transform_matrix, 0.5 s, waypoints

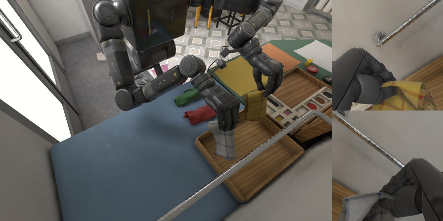R 610 -67 221, 60 -1 -80, 80 -1 60, 0, tips 15 37 125, 21 50 125, 4 49 125, -13 47 121, -27 49 109. L 580 129 225, 50 -1 -87, -87 1 -50, 0, tips 16 -38 126, 22 -53 126, 3 -50 127, -13 -47 122, -28 -49 109. Base. Camera 719 -367 663, -50 29 -82, 53 85 -2
right matrix: 0.011 0.803 0.595 0.610 1.000 -0.009 -0.006 -0.067 0.000 0.595 -0.803 0.221; gripper: 0.000; thumb: 0.015 0.037 0.125; index: 0.021 0.050 0.125; middle: 0.004 0.049 0.125; ring: -0.013 0.047 0.121; little: -0.027 0.049 0.109
left matrix: -0.012 -0.866 0.501 0.580 -1.000 0.008 -0.011 0.129 0.005 -0.501 -0.866 0.225; gripper: 0.000; thumb: 0.016 -0.038 0.126; index: 0.022 -0.053 0.126; middle: 0.003 -0.050 0.127; ring: -0.013 -0.047 0.122; little: -0.028 -0.049 0.109
base: 0.000 0.000 0.000

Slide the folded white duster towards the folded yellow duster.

right matrix: 0.006 0.719 0.695 0.669 1.000 -0.002 -0.006 -0.042 -0.003 0.695 -0.719 0.189; thumb: 0.017 0.055 0.119; index: 0.020 0.040 0.122; middle: 0.004 0.045 0.123
left matrix: -0.078 -0.911 0.404 0.516 -0.997 0.071 -0.034 0.157 0.002 -0.406 -0.914 0.231; thumb: 0.017 -0.059 0.118; index: 0.021 -0.042 0.122; middle: 0.004 -0.042 0.123; little: -0.027 -0.050 0.109
